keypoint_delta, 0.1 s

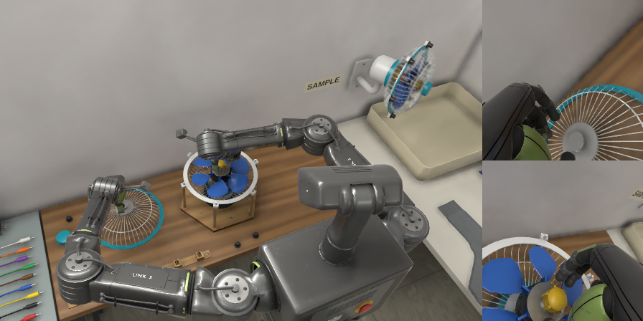R -1 1037 883, 0 100 2, 46 -2 89, 47, tips 16 15 125, 23 77 125, 6 77 125, -10 40 63, -22 39 56. L -309 1130 791, 0 100 0, 20 0 -98, 25, tips 16 -19 107, 16 -75 108, 6 -43 74, -10 -40 66, -21 -39 59. Base. Camera 1222, 4 76 65, 100 -6 0

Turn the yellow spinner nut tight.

R500499502503500503497500496t500500500i501500500m500501500r500500502l501500502 L500500500501500496499500505t500500500i500500500m500500500r500500501l500500501
